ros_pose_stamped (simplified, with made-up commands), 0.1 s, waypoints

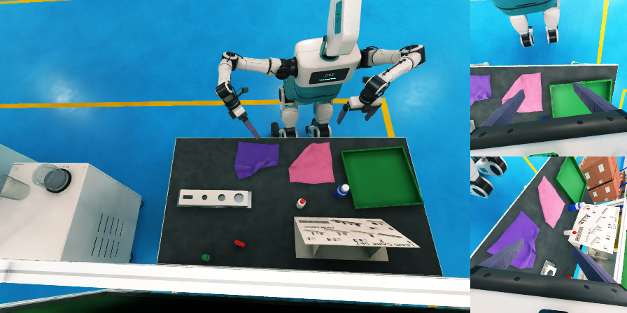R 440 -453 273, 46 46 -76, 78 20 59, 128. L 438 48 270, 0 0 -100, 0 100 0, 128. Base. Camera 1066 -516 1375, -41 -3 -91, 9 99 -8
right_pose: {position: {x: 0.4399, y: -0.4534, z: 0.2731}, orientation: {x: 0.532, y: 0.772, z: 0.341, w: 0.064}}
right_gripper: {position: 0.1280}
left_pose: {position: {x: 0.4379, y: 0.0480, z: 0.2697}, orientation: {x: -0.001, y: 1.000, z: -0.001, w: 0.001}}
left_gripper: {position: 0.1280}
base: {forward: 0.0000, left: 0.0000, turn_left: 0.000}

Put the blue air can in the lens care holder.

right_pose: {position: {x: 0.4529, y: -0.4664, z: 0.2634}, orientation: {x: 0.589, y: 0.705, z: 0.393, w: 0.037}}
left_pose: {position: {x: 0.4382, y: 0.0481, z: 0.2695}, orientation: {x: -0.001, y: 1.000, z: 0.000, w: 0.001}}
